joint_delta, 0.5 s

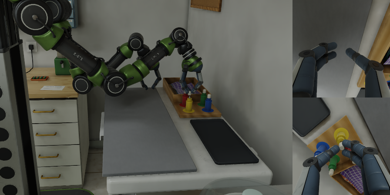R joints -20 41 84 -30 -95 -141, 687 -65 119, 0 -2 -100, -87 50 -1, 4, tips 0 -12 145, 12 10 147, -12 8 146. L joints -15 14 123 -10 -97 -169, 530 122 80, 0 0 -100, 100 1 0, 19, tips 0 18 145, 12 -17 146, -12 -17 146. Torso joints 548. Base. Camera 342 -1245 513, 12 93 -34, 99 -12 2

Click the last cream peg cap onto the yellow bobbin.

R503500496502505501496t500505498i500494498m500498499 L500500500500500500501t500500500i500500500m500500500 B500500500
